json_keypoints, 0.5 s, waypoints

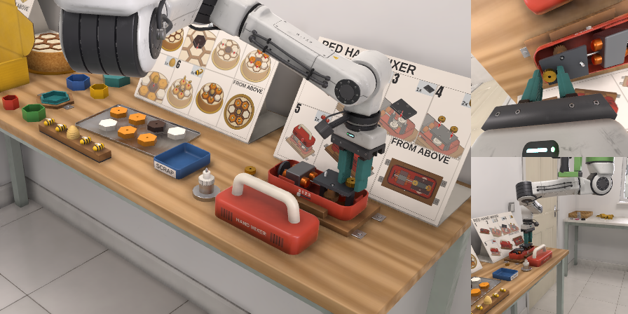R 818 -106 87, 0 0 -100, 13 99 0, 31. Base. Camera -162 -635 722, 67 57 -48, 66 -75 3
{"arm": {"points": [817.9, -105.1, 207.0, 814.7, -131.0, 87.0, 821.6, -80.0, 86.9]}, "base": [0.0, 0.0, 0.000]}

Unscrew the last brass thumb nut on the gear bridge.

{"arm": {"points": [818.5, -105.0, 207.1, 799.4, -122.6, 87.2, 837.4, -88.0, 87.0]}}
